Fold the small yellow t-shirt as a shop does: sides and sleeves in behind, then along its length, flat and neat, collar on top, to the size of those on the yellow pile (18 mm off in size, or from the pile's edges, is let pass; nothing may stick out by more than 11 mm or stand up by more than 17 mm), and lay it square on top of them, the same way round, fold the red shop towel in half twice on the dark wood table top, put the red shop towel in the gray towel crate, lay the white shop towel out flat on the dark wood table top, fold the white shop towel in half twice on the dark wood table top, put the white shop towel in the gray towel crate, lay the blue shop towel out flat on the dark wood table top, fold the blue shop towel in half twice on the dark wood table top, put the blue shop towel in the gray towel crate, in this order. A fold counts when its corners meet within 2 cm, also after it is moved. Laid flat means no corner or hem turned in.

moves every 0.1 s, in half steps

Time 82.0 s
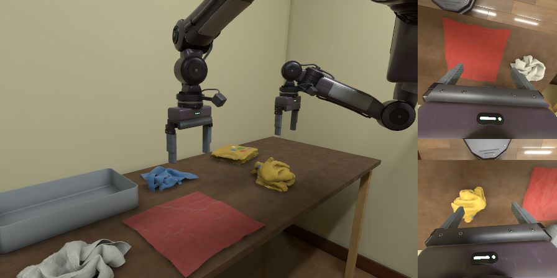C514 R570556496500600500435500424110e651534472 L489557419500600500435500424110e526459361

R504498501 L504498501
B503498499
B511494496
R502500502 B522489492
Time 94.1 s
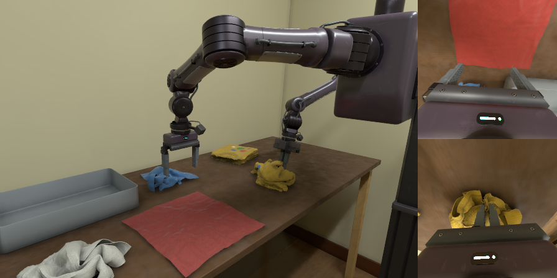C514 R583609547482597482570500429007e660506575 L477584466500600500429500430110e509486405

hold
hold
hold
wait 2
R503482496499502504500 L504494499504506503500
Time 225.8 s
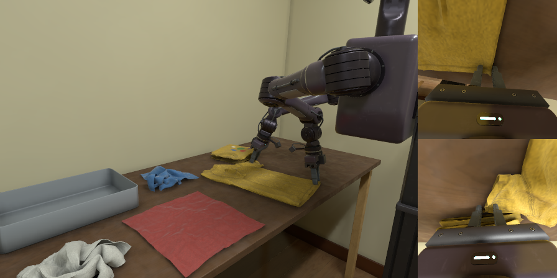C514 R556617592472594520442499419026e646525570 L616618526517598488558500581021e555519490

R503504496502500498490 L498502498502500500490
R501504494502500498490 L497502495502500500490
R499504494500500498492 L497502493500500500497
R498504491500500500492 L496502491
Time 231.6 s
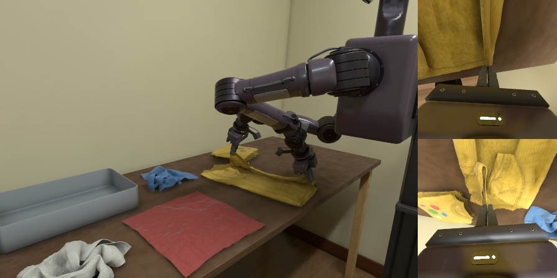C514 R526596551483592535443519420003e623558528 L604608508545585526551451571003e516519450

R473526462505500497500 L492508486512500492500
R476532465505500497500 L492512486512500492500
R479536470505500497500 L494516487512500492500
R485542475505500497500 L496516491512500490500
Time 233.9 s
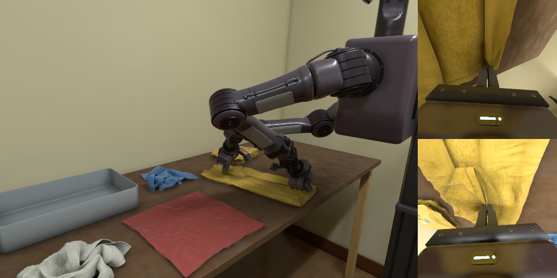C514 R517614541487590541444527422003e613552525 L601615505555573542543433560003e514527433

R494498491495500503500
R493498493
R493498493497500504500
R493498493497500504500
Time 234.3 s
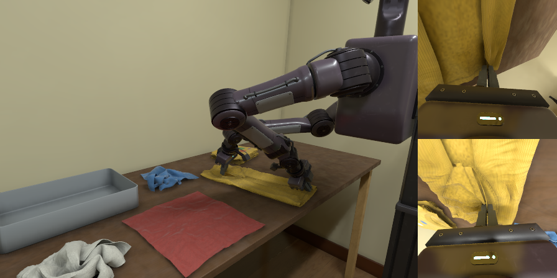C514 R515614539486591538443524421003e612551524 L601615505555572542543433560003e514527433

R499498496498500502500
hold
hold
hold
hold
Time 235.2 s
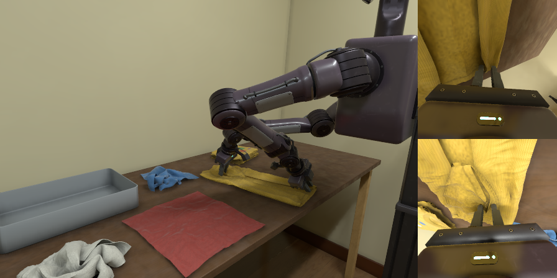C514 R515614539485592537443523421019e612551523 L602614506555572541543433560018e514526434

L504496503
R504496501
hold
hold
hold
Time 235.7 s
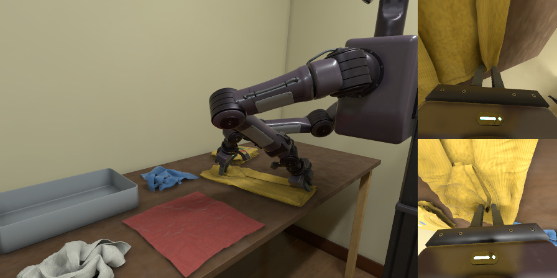C514 R515614539485592537443523421019e612551524 L602614506555572541543433560018e514526434

R503492496 L499494496
R503484494 L493486493
R502476490 L486480487
R504470491498500502500 L484476487
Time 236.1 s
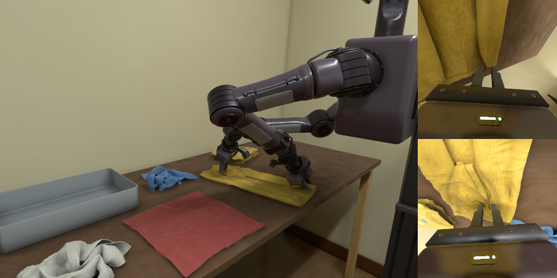C514 R515610538485592537443523421019e613552524 L599611504555572541543433560018e512524431

R506468489495500505500 L486474487
R510468492491500506500 L491474492
R512468492488500508500e514512501 L495474495e493478493
R514468492486500510500 L495474495
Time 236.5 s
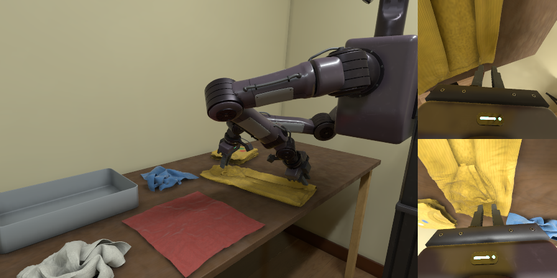C514 R516603536480593530443514419019e616555524 L597605502555572541543433560018e511520427

R515466495486500511500 L497474495
R515468495486500511500 L499476496
R515474495488500508500 L500480498
R515480499491500504500 L502486498
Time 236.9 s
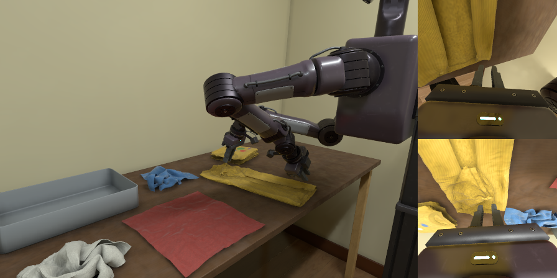C514 R519597535473594521442502419019e621560521 L596600501555572541543433560018e510516425

R508488500495500503500 L502492500
hold
hold
hold
R497510506500500500497
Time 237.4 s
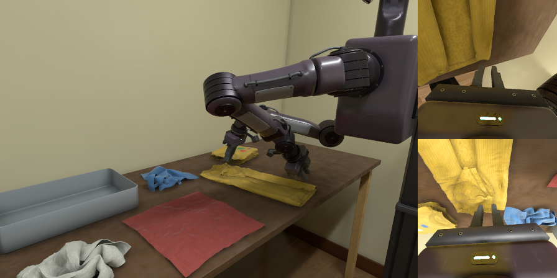C514 R520596535472594520442500419019e622561520 L596600501555572541543433560018e510516425

R488524510500500500495
R481538515
R479544516
R486542511
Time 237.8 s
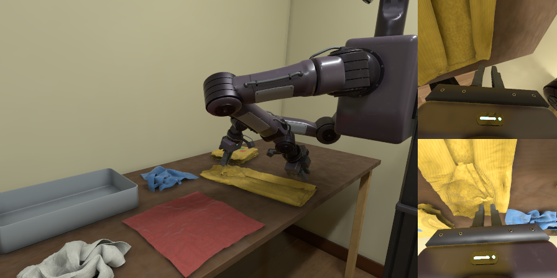C514 R515604538473594520442500419014e619558523 L596600501555572541543433560018e510516425

R493536505
R497532504
R502530502
R502526502
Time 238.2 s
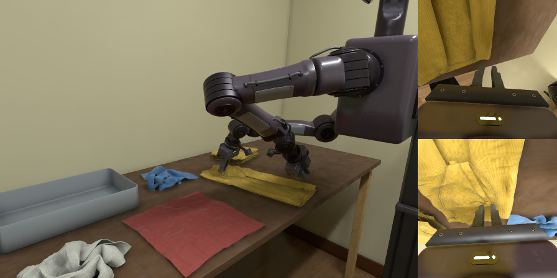C514 R514612539473594520442500419014e618556524 L596600501555572541543433560018e510516425

R502522502
R502514500500500500497
R502508498500500500508
hold
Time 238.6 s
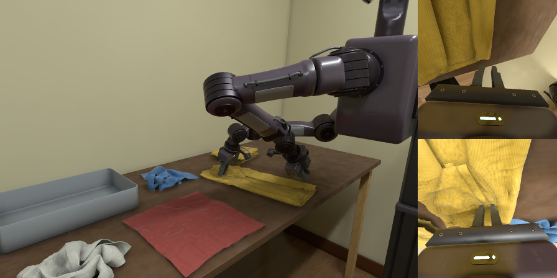C514 R514616539473594520442500419014e618556524 L596600501555572541543433560018e510516425

hold
hold
hold
hold
R504476499
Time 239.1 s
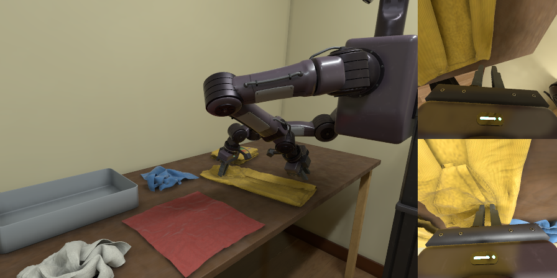C514 R514616539473594520442501419012e618556524 L596600501555572541543433560018e510516425

R506450499500500500505
R506436501500498502500
R506438503500494502500 L502498498498498500500
R506454509502482502500 L500498498496496499500
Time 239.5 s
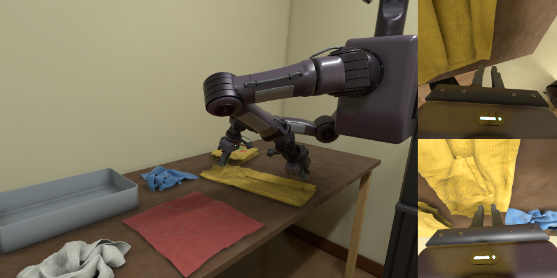C514 R514603539471594519445500416017e619557523 L596600501555573541542433561018e510516425

R505472515501472504500 L498498498494494501500
R506484522501468504500 L499498496492494500500
R505486527501466504500e499490518 L499498494492494498500
R506486532501468504500 L498498491492494498500
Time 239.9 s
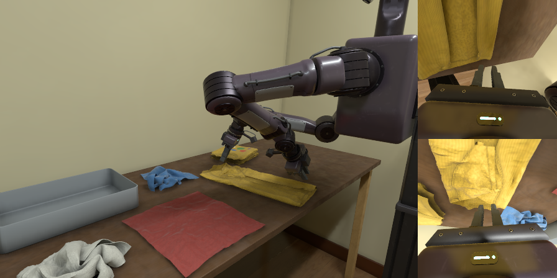C514 R515599545464593512467500405017e620557526 L595600500554575540539437567018e510515425

R508488534501468504503 L496498487492494500500
R512492535499468504500 L496496487492494500500
R512492535499468504500 L496496489492494498500
R512492533501466504500 L496498489492494498500
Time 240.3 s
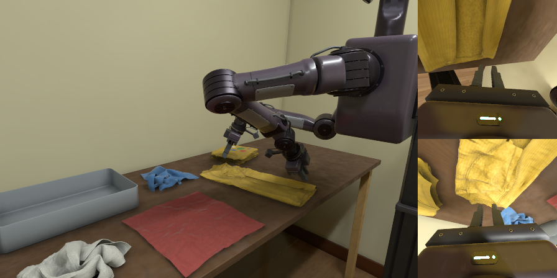C514 R517598552460591503492499400020e621556530 L593599498552577537535441572018e510514423

R515494529501468504500 L496498489492492500503
R520496524502470502500 L494500489489488502500
R525496519500474502500 L494502487485484503500
R532498514500476500500 L494502487481480502500
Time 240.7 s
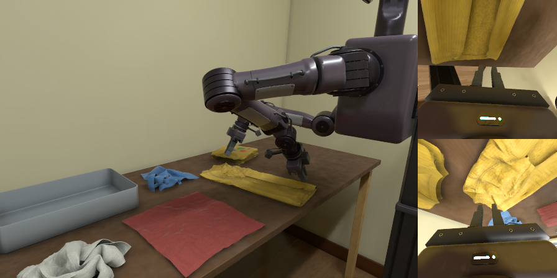C514 R521598557458591494514500401020e621553534 L591599495548581535528448581020e509513422

R539500512500478500503 L493502484479478504504
R544498506500478500500 L493500482479478504500
R547498501500478500500 L493500484479478504500e500488522
R541498498500482500500 L494502487483482505500
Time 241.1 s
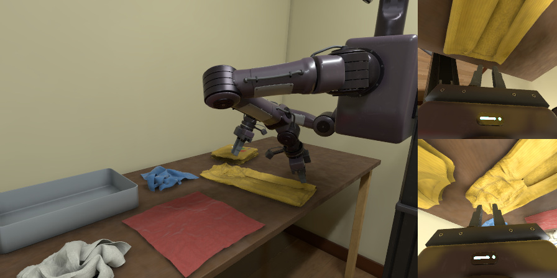C514 R530597558460591488530500405023e624554536 L589600492540587529515462591022e509512425

R533498498500488500500 L496502489487486504500
R518488501502490502500e522484545 L498500489489488502500
R519490498502490502500e542460590 L498500489489490502500
R544504494498488498500e554458588 L496500487487486504500
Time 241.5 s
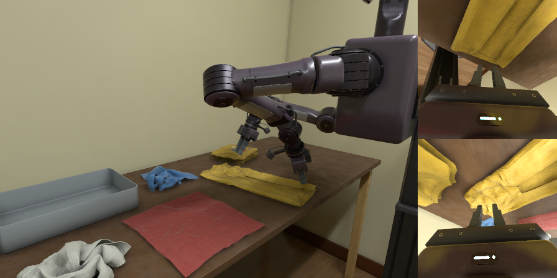C514 R534596558460591486538502407023e630551545 L588600489536590525506471595022e509511427

R563510488496482497500e554474559 L495500485481480504500
R567502482498478500500e552482545 L496500481479476504500
R563498480498478500500e550482538 L494500480477476504503
R560498475498478500500e546482533 L492500480477476504500
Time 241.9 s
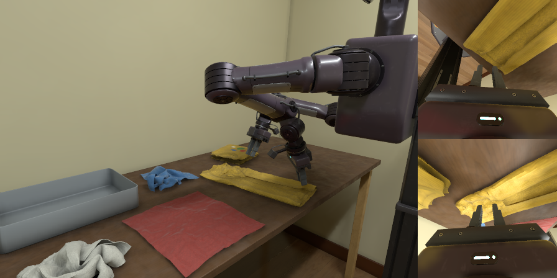C514 R548597554464591478552500414023e643547556 L587600485530594516490487599022e510509432

R559498469500476500500e544484527 L492502480478476506500
R555500466500478498500e539486522 L493502482481476504500
R552500463500480498503e535482521 L495500485485474503500
R553500459503484496500e535478521 L496500487490472500500
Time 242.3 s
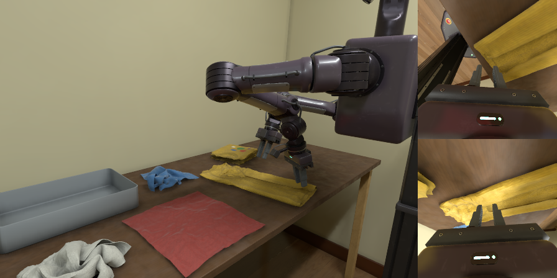C514 R560598547469591474565500424023e653544562 L585600482525596509471499596025e510509437

R556502454505486495500e535474521 L496502489496472499500
R559504450505488495500e535472521 L496504489500470500500
R563506447505488495500e535470521 L496504489500470500500
R568510444505488495500e533466521 L496506491500470500500
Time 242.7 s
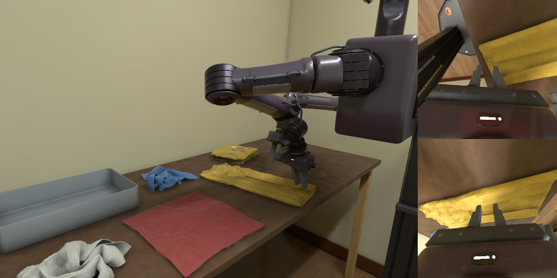C514 R573599536475593475571501430026e662538566 L584601480523596513450500587025e510510432

R570512442505490495500e531462520 L495508493500470500503
R573514439505490495500e525460517 L495510493500470500500
R578514434505488495503e524474511 L495510493500470500500
R581514430505488495500e524494501 L496510491500470500500
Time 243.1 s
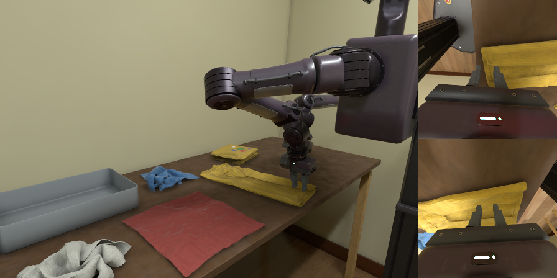C514 R590602522480595477577501436026e668530570 L582604479519596518431500573028e510513428

R583516428505488495500e522508494 L495510493500470502500
R573514437503490494500 L497508493500472502500
R556510452503492496500 L499506496500480500500
R534506472 L498504498500488500500
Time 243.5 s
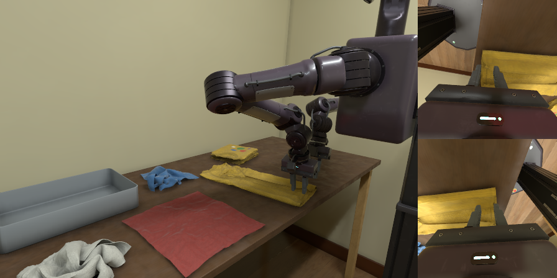C514 R604605510484596479581500441029e673532569 L582605478515597521419500559028e510515426

R514502489500498498500
hold
hold
hold
hold
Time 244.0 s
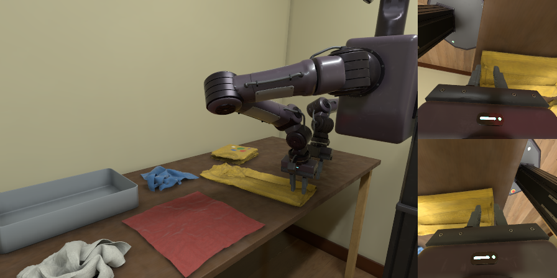C514 R605605509485597479581500442029e673533568 L581606478515597521419500558028e510515426

R498500498 L500498498
hold
hold
R502502498 L500500498
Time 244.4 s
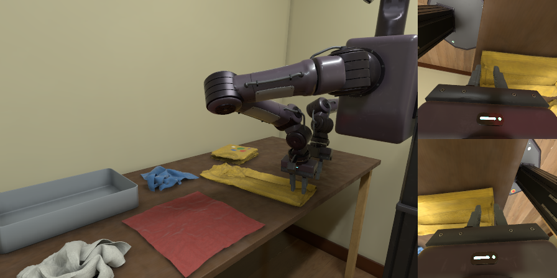C514 R604605509485597479581500442029e673533568 L581606478515597521419500558028e510515426

R502508498502500502500 L503508496502500500500
R504516499504500503500 L503516496504500503500
R505524497505500505500 L503524496505500507500
R505530497505500507500 L505532495505500507503
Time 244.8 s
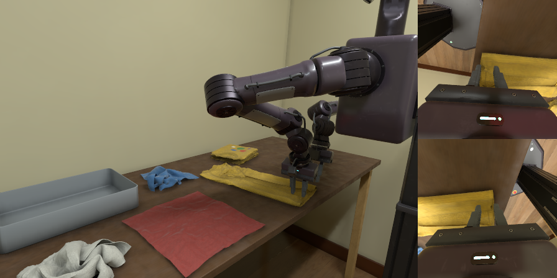C514 R605608509484597480581502442029e674534568 L581608478514596523419498558028e510518425

R505534497505500507500 L505534495505500507500
R505534497505500507500 L503534494505500507500e505516505
R505528497505500507500 L503528496505500507500e503514505
R504518499503500507500 L502518498
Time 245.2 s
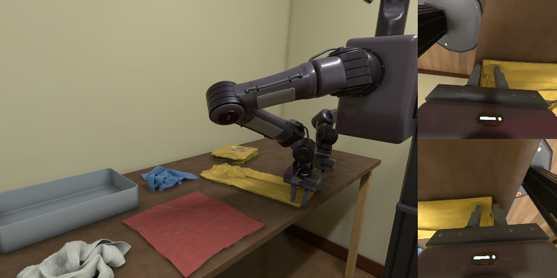C514 R606616509478596484581509442029e679536566 L582616477508596526419491558031e512522426

R502508498 L503508496502500502500
hold
hold
hold
hold
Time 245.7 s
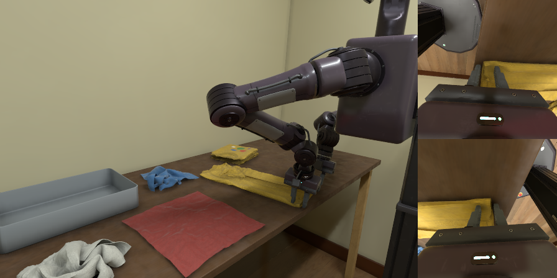C514 R606617509477596484581510442029e681536565 L582617477507596527419489558031e512523426

R500500498
R500502498 L502502498
R500504498
hold
R500504498
L500502500
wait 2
R500504498500500500494 L500502498500500500492
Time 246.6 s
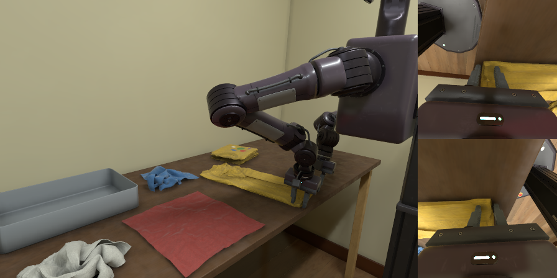C514 R606618509477596485581510442029e680537565 L582618477507596527419489558031e512523426

hold
hold
hold
hold
L502502498500500498497
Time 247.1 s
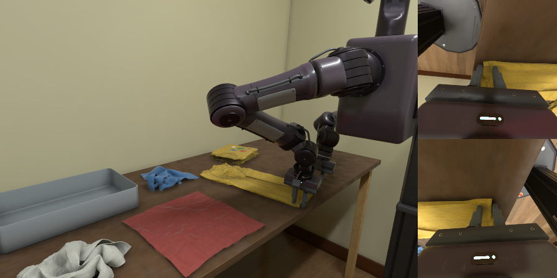C514 R605618509477596485581511442023e680537565 L582618477506596527419489558023e512523426

hold
hold
R500502498500500498490 L500502500500500500493
R498502500500500498490 L498502502
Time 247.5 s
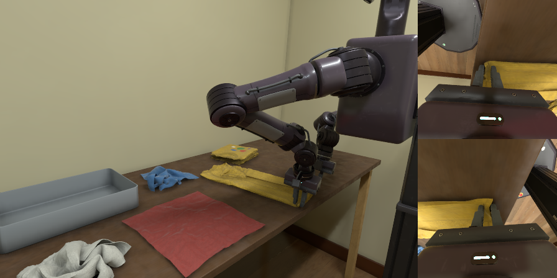C514 R605617509477596485581511442014e680537565 L582617477507596527419489558014e512523425

R496504501500500500495 L495502503500500500494
R493504503 L493502505
R493504505500500500493 L493502505500500500495
R493502505 L493502505
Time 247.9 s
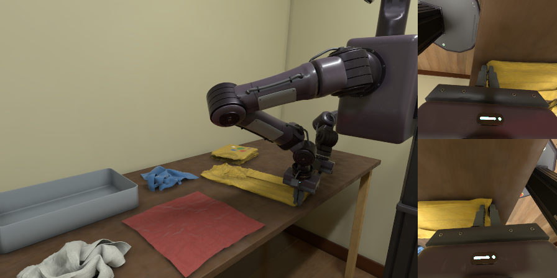C514 R604617509477596485581511442011e679537565 L582617477507596528419489558004e512523425

R495504503 L493502505
R493504505 L491502504
L493502503
hold
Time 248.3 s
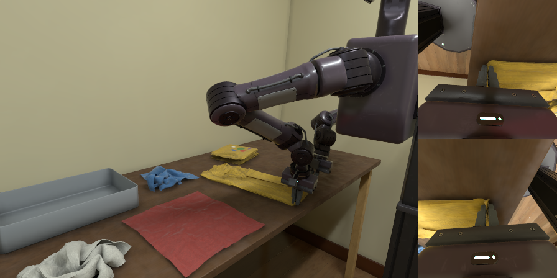C514 R603617510477596485581510443005e678537565 L580617478507596527419490558003e511522424

hold
hold
R497490504 L496486501
R495474507500502500500 L493470503
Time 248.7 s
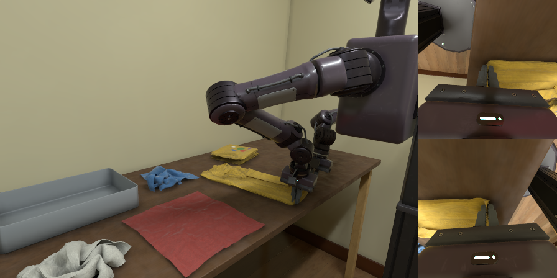C514 R603616511477596485581510442005e678537566 L579615479507596527419489558003e511522424

R492456509 L490454508498500502500
R488442512 L488444510
R480440517498500498500 L481440515498500500500e492458509
R474442519 L474442519498498498500e492452500
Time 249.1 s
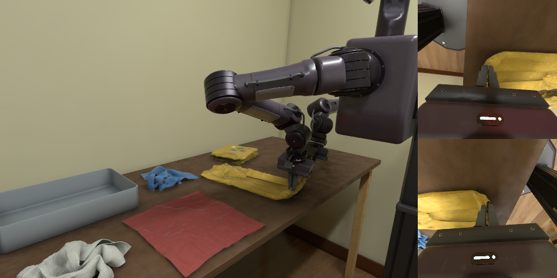C514 R599604514477596484581509442005e675533568 L576603482507596526419490558003e510515426

R467446522499500496500e457462522 L469446523498500498500
R463450523499500496500e450446525 L464452526498500498500
R460458527497500495500e455442522 L460460527496500497500
R458468527497500495500e458446518 L458466529497500495500
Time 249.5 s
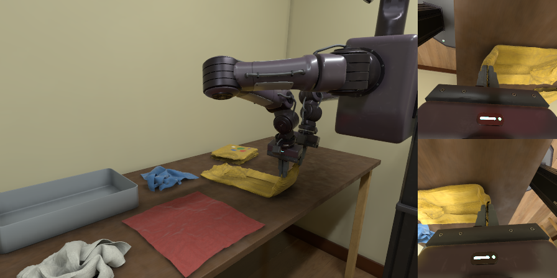C514 R591594520480596482581506441005e665523573 L567594488510597524419494558003e509506423

R454472530497500495500e457446514 L453470532497500495500
R451474533497500495500e460458508 L451474533497500495500
R450478535497500495500e459470502 L449480533497500495500
R448484535497500495500e455470500 L449486533497500495500
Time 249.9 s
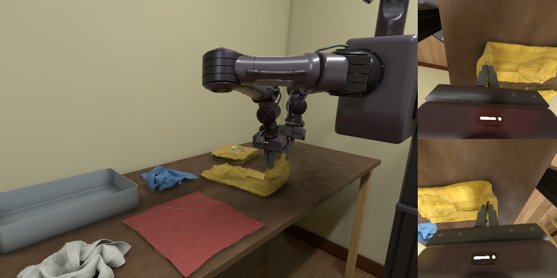C514 R579589528484597480581501441005e656514575 L556589495514597522419499558003e508502420

R448492535497500495500e456472498 L450492535497500495500
R450498535497500495500e456472496 L450498535497500495500
R453506534497500495500e451474492 L451504533497500495500
R452510536497500495500 L451510533497500495500
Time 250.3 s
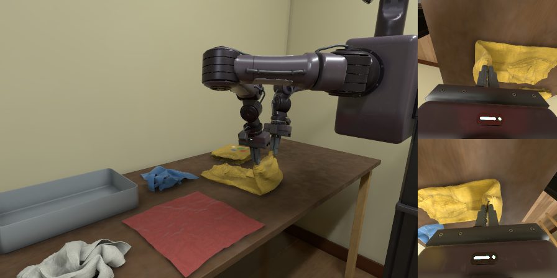C514 R568589535488597477581496442005e646507574 L545589503517597519419503558003e508500423

R453516534497500495500 L453518534497500495500
R453520532497502495500 L455522532497500495500
R462522527497502495500 L462520527497500495500
R476516520 L474516519
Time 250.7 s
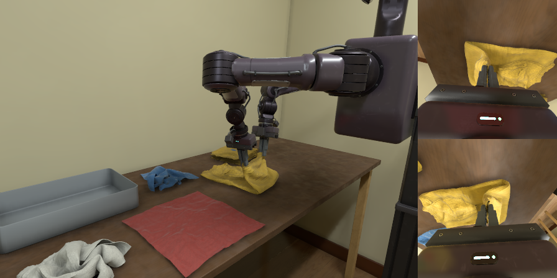C514 R558594542492596474580491441005e636508570 L535593510521596516419508558003e509502428

R490508508 L488508508498500500500
R500502502500500500500
hold
hold
